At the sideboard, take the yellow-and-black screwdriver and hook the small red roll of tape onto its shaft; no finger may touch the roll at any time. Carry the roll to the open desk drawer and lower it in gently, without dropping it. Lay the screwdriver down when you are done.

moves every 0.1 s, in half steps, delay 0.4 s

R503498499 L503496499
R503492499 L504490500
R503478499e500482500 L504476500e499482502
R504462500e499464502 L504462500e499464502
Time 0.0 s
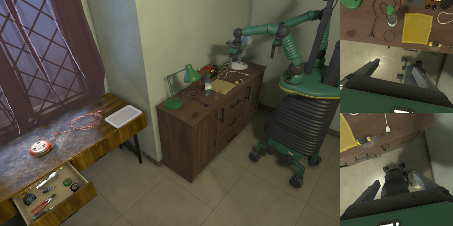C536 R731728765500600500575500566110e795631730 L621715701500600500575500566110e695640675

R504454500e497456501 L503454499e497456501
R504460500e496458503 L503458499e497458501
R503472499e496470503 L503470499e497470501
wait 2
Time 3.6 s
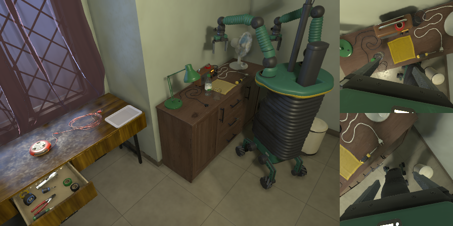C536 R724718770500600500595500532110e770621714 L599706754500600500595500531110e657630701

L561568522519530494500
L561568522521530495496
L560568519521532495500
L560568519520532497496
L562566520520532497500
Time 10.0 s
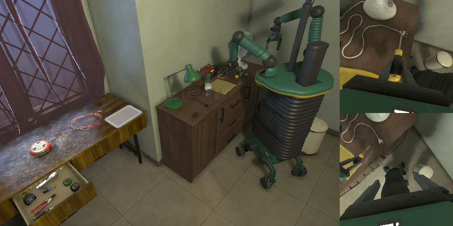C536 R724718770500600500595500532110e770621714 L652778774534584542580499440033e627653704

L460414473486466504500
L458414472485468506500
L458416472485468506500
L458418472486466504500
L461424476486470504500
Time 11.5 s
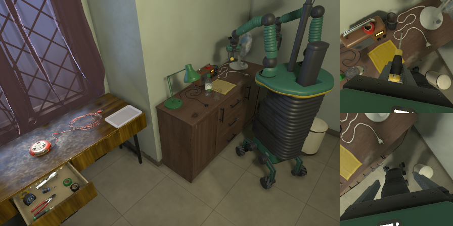C536 R724718770500600500595500532110e770621714 L627728759498596527600500507033e671623688

L487494507495484497500
L480492512493478496500
L472492517489472494500
L469490519489466494500
L469490519489464494500
L470490518488466493500
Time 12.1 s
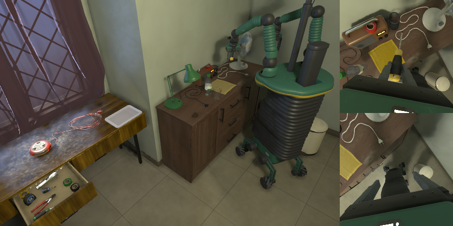C536 R724718770500600500595500532110e770621714 L625727760498597525599499513033e670623690

L470488518487466495500
L469488519489466496500
L469490519489466496500
L472490519488466493500
L471494520488470493500
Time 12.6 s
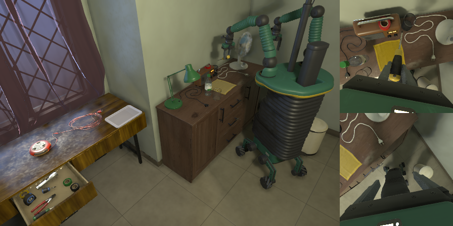C536 R724718770500600500595500532110e770621714 L617726765498599513590496542033e664628700

L472498521489478491500
L475504520490486492500
L479508518490492492500
L485506510494496494500
L493502505497498496500
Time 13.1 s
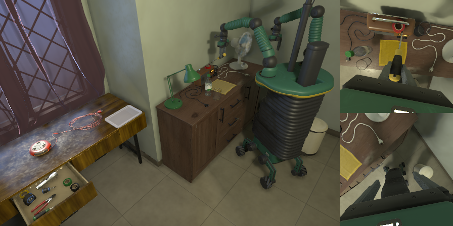C536 R724718770500600500595500532110e770621714 L608724771502600500573499569033e656636713

L499498502
hold
hold
hold
hold
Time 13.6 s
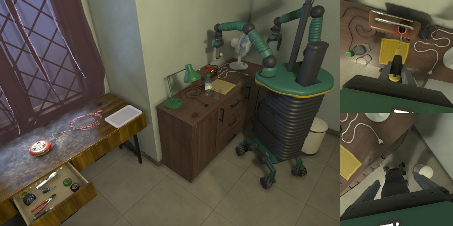C536 R723718770500600500595500532110e770621713 L602726775509599493567499574033e648647721

hold
L503500499
L502504501
L499512502498500499500
L496518503
L495520504
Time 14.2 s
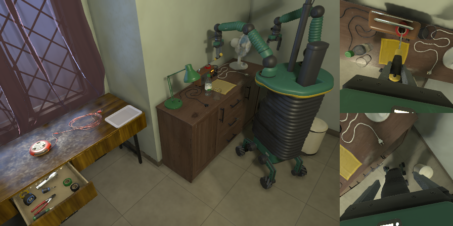C536 R724718770500600500595500532110e770621714 L602726775509599493567499574033e648648722

L498518504
L502514501
L505510496
L512504491499500502500
L517498486
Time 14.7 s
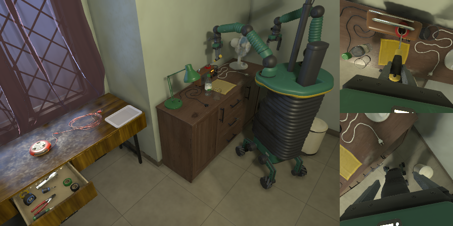C536 R724718770500600500595500532110e770621714 L601731776510599492567500574033e646651724

L520496484
L519498483504500502500
L520506481508500507500
L521512482509500512500
L521518482514500517500
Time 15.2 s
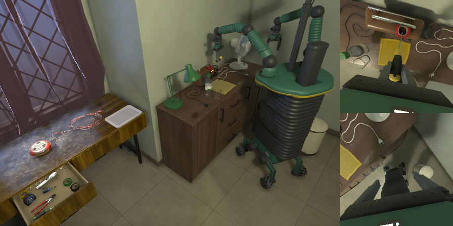C536 R724718770500600500595500532110e770621713 L603734775509599491567500574033e647650723

L521524482518502521500
L519528483520500522500
L518530485520500522500
L517534486520500522500
L516536488521500523500
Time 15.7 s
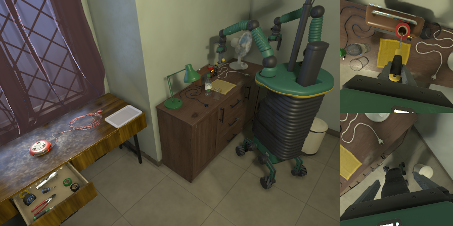C536 R724718770500600500595500532110e770621714 L607739771499600501567500574033e654640717

L513536489523500524500
L512538491522500526500
L507538495522500526500
L505538498523500524500
L501538503523500524500
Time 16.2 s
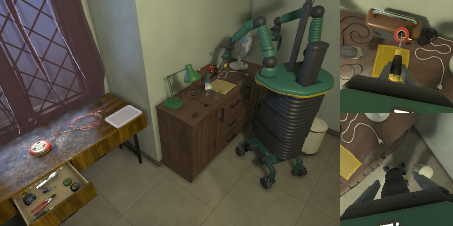C536 R724718770500600500595500532110e770621714 L611749767478595520567500574033e663631709

L494536506522500526500
L489530508522500526500
L488524509522500526500
L491512509522500526500
L494496506521500523500
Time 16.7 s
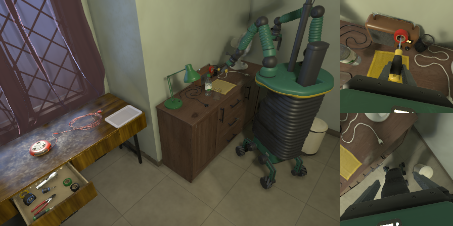C536 R724718770500600500595500532110e770621714 L612760766458582539567500574033e670634716

L496482503517500519500
L498474504514500517500
L499474502511500513500
L499482502507500508500
L500490500
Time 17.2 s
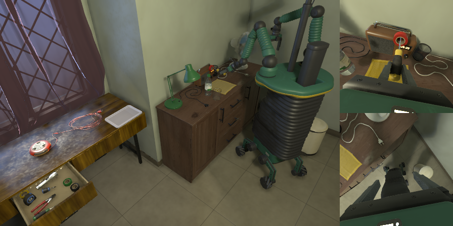C536 R724718770500600500595500532110e770621714 L609764769442561553567500574033e673647732

L500494500502500501500
hold
hold
hold
B495500500
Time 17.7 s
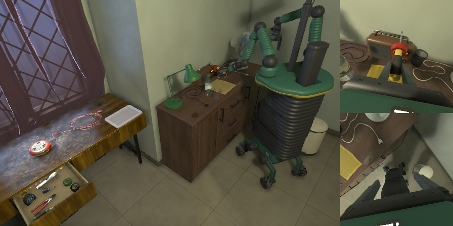C536 R724718770500600500595500532110e770621714 L609761769437553557567501574033e675649734

B487501500
B478501500
B470500501
B462500501
B455500501
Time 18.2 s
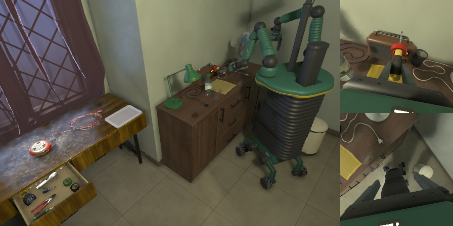C536 R724718770500600499595500532110e770621713 L609761769437554557567501574033e675649733

B448500501
B443501501
L503494495 B439501501
B435501501
B433500501
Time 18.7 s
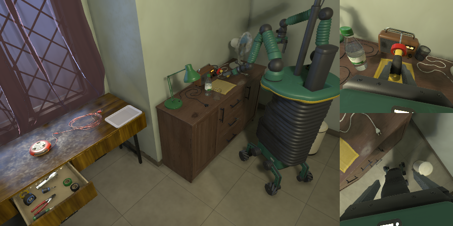C536 R730718750500600500595500532110e776621695 L615761748437553557567500574033e680649716

B432500501
B432501501
B434501501
B437500501
B441500501
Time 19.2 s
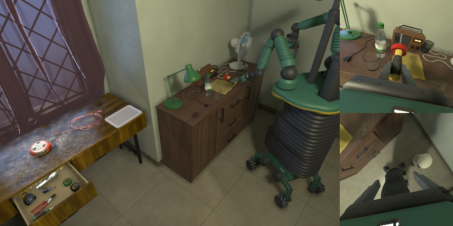C536 R741718715500600500595500533110e787621663 L626760714437553556567500574033e691649683

B446501501
B451501501
B458500501
B466500501
B474500501
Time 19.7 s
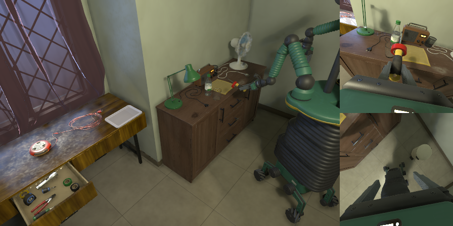C536 R752718682500600500594500533110e798621629 L637760679437553556566500575033e702649648

B482500500
B491500500
B498501500
B501504500
B501507501
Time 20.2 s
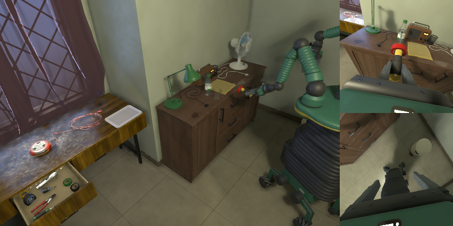C536 R758718663500600500594500533110e805621609 L643760660436553556566500575033e709649628

B501510501
B501514501
B501517501
B501520501
B501523502
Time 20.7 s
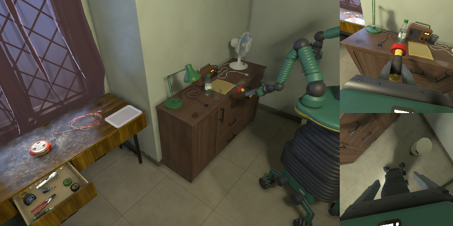C536 R757718662500600500594500533110e804621606 L642761659436553556566501575033e708649625

B502527502
B502530502
B502533503
B502535503
B502538503
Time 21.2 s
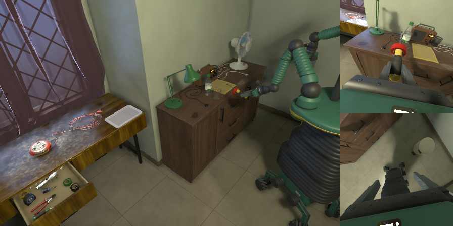C536 R746718659500600500594500534110e794621603 L631760655436553555566501575033e698649622

B502541503
B503544504
B503547504
B503550504
B503552504
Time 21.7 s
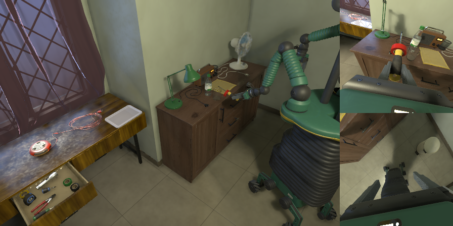C536 R726718653500600500594500535110e776621598 L611760648435553555565500576033e679649616

B503554504
B503556505
B504559505
B504561505
B504562505
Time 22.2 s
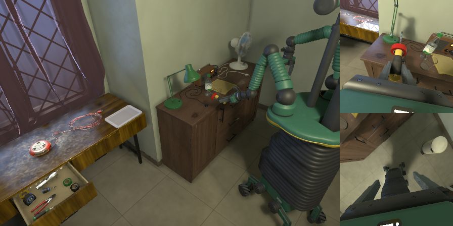C536 R698718644500600500593500536110e749621591 L583760638435553554564500577033e653649607

B504564505
B504566505
B504568505
B504569505
B504570506
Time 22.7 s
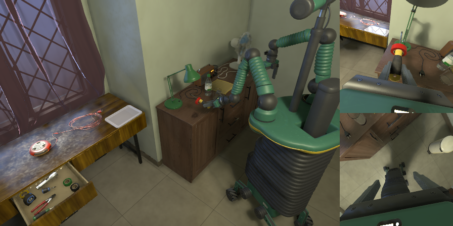C536 R664718634500600500592500538110e717621581 L549760625434553552562500578032e620649595

B504571506
B504572506
B504572506
B504573506
L501496498 B504574506
